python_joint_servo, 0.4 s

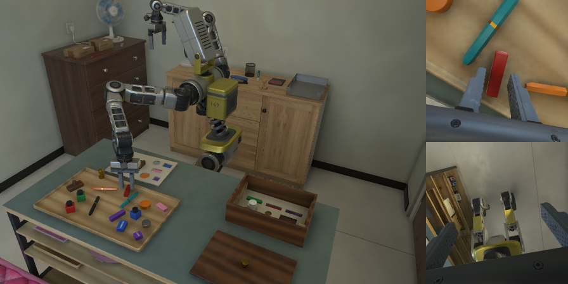R joints 156 15 -126 72 -29 103 -137, 390 -103 1246, 0 0 -100, 0 -100 0, 110. L joints 104 35 98 107 87 65 -27, 70 627 869, -6 13 -99, 92 40 0, 30. Torso joints 358. Base. Camera -704 1466 1747, 36 -78 -51, -90 -44 4
right.servo_j([2.716, 0.263, -2.194, 1.252, -0.508, 1.803, -2.392])
right.gripper.move(0.110)
left.servo_j([1.808, 0.603, 1.711, 1.864, 1.524, 1.127, -0.477])
left.gripper.move(0.030)
torso.move(0.358)
base.move(0.000, 0.000, 0.000)

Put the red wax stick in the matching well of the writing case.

left.servo_j([1.799, 0.611, 1.736, 1.860, 1.538, 1.109, -0.481])
